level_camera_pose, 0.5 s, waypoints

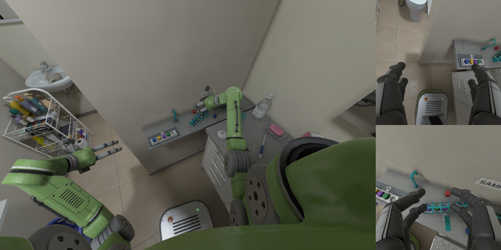R 75 557 578, -55 69 47, 66 1 75, 50, tips 18 -33 146, 18 33 147, -18 33 146, -18 -33 146. L -391 546 246, 9 80 59, 88 -34 33, 126, tips 18 74 147, 18 -74 147, -18 -74 147, -18 74 147. Base. Head -16 53. Camera 1623, 0 80 60, 100 0 0
R519639394445569547566501575050t500500500i500500500m500500500r500500500 L402636311509580559588466533126t500500500i500500500m500500500r500500500 B500500500 E500500

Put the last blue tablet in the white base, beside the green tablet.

R544654403464570562587500550049i500499500r500500499 L402637311508580559588466533126
